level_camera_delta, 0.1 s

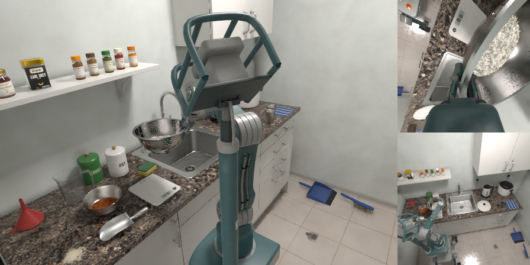R -107 506 1055, -38 93 2, -92 -38 8, 5. Base. Camera 1704, -3 42 91, 100 7 0

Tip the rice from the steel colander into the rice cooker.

R499498499500500502495 B499486499
